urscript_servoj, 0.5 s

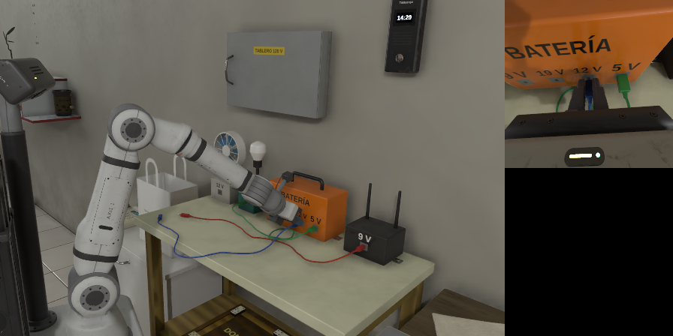R joints 4 10 116 -103 -18 -91, 654 29 48, 74 25 -62, 32 -95 1, 11. Torso joints 221. Camera -4 -980 551, 43 86 -27, 90 -44 2
servoj([0.0617, 0.1830, 2.0273, -1.7897, -0.3082, -1.5964])
rq_move(230)
set_torso([0.221])

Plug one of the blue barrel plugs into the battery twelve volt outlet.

servoj([0.0477, 0.2130, 1.9912, -1.7950, -0.2891, -1.5786])
rq_move(255)
